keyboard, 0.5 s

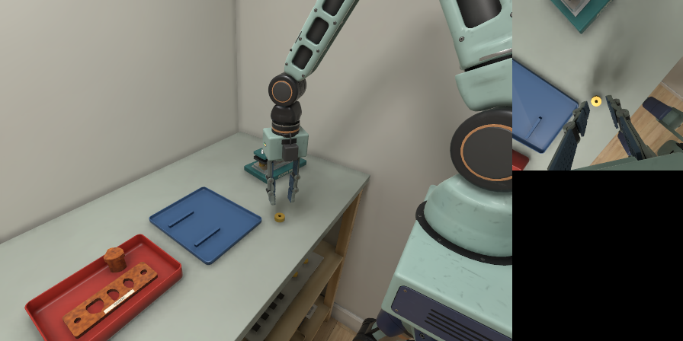R 73 437 601, 2 100 0, 98 -1 22, 40. Base. Camera 514, 1 52 86, 100 -1 0

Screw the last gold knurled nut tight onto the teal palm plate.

> a2 f29 s11 q4
